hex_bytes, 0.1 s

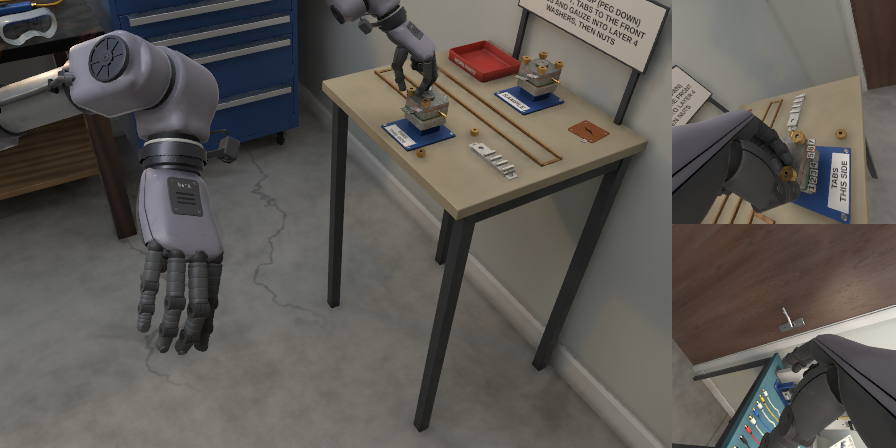R -158 505 438, -36 87 -35, 56 -10 -82, 96, tips 15 -12 123, 26 105 124, 5 106 125, -16 106 122, -40 102 103. L 183 692 1236, -1 100 0, -94 0 35, 20, tips 15 -29 125, 22 -65 125, 5 -64 126, -11 -40 66, -27 -38 59. Base. Camera 797, 2 66 75, 100 -3 0

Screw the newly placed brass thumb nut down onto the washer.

8008008008008008000008008008008008008008008008008008008008008008008008008007F68025ACC9C800800800800800800800800800800800800800800800800800800
